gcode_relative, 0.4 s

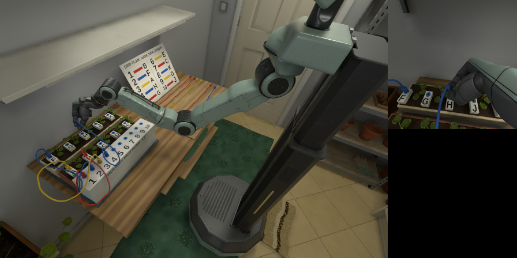R 781 359 966, 8 51 -86, 98 -19 -2, 0, tips 20 43 149, 21 70 150, 8 54 76, -13 52 68. Base. Camera 78 675 1613, 27 -64 -72, -88 -47 9

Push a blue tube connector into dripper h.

G91 G1 X0.9 Y-0.3 Z-15.3 A-0.2 B0.5 C8.1 S0.1
M100 (thumb) 1.1 0.9 -0.8
